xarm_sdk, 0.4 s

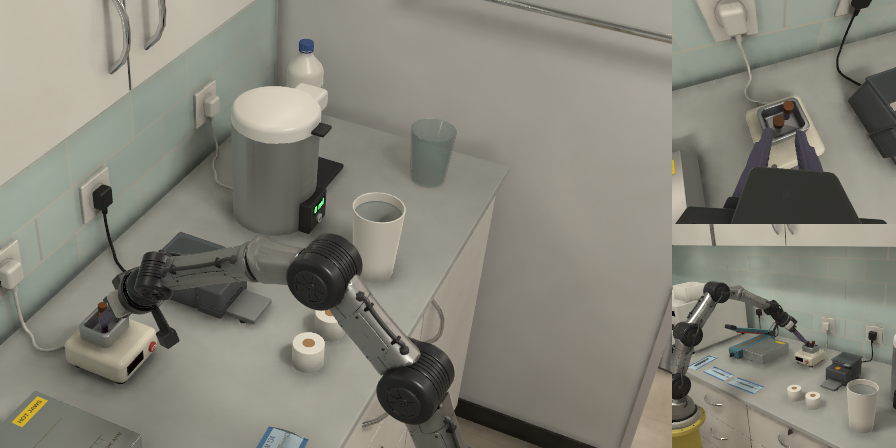R 624 -94 120, 56 -28 -78, -44 -90 0, 27. Camera -159 891 1222, 31 -75 -59, -91 -42 6
arm.set_servo_cartesian([623.7, -94.3, 120.2, 179.8, -39.1, -26.2])
arm.set_gripper_position(287)

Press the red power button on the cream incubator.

arm.set_servo_cartesian([574.1, -124.8, 111.3, 179.7, -30.4, -14.5])
arm.set_gripper_position(124)
